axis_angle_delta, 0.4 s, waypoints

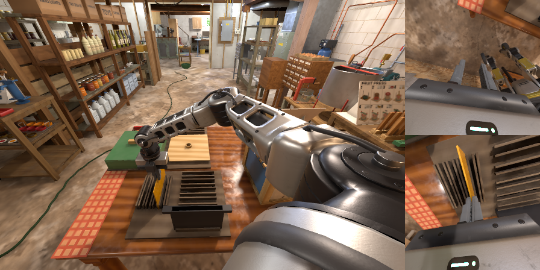R 519 -222 141, 0 0 -100, -70 -71 0, 2. L 410 191 329, 0 0 -100, -63 -77 0, 34. Base. Head -46 36. Camera 101 -63 645, 57 -58 -58, -72 -70 0

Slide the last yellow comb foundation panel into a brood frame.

right position: 0.0 0.0 3.6; rotation: 0.53 0.25 -0.81 0.1; gripper: 0.0
base: 0.0 0.0 0.0
